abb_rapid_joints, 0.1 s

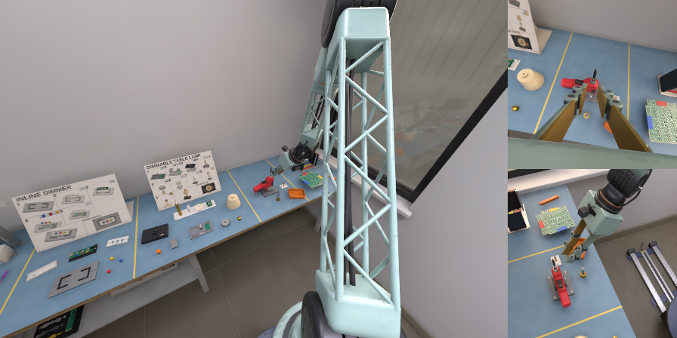R joints 35 40 122 116 23 29, 747 -361 211, 57 3 -82, 5 -100 0, 29. Torso joints 221. Camera 57 170 866, 71 -38 -59, -47 -88 0
MoveAbsJ [35.3,39.8,121.8,115.8,23.2,29.4], vmax, fine, tool0;
g_MoveTo 28.5;
Set_torso [220.9];

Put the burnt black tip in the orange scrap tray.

MoveAbsJ [34.4,40.8,119.4,114.3,23.0,32.0], vmax, fine, tool0;
